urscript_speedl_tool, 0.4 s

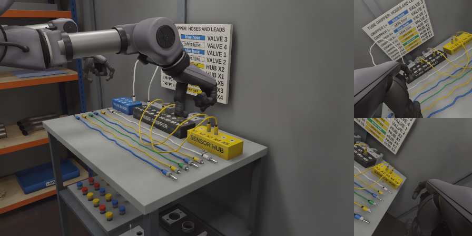R 48 220 674, 8 100 -2, 80 -5 60, 31, tips 15 15 109, 24 78 111, 5 43 74, -11 40 66, -27 38 59. L -297 221 1079, 7 99 -8, -78 0 -63, 31, tips 15 -15 110, 24 -78 111, 5 -43 74, -11 -41 65, -27 -38 59. Base. Camera 1309, 0 32 95, 100 -1 0

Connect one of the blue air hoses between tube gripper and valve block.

speedl(in_tool([0.000, 0.000, 0.000, 0.00, 0.00, 0.00]), a=5) # right
rq_move(171) # right
set_thumb([0.000, 0.000, 0.000]) # right
set_index([0.000, 0.000, 0.000]) # right
set_middle([0.000, 0.000, 0.000]) # right
set_ring([0.000, 0.000, 0.000]) # right
set_little([0.000, 0.000, 0.000]) # right
speedl(in_tool([0.000, 0.000, 0.000, 0.00, 0.00, 0.00]), a=5) # left
rq_move(171) # left
set_thumb([0.000, 0.000, 0.000]) # left
set_index([0.000, 0.000, 0.000]) # left
set_middle([0.000, 0.000, 0.000]) # left
set_ring([0.000, 0.000, 0.000]) # left
set_little([0.000, 0.000, 0.000]) # left
set_base([-0.041, 0.247, -0.004])
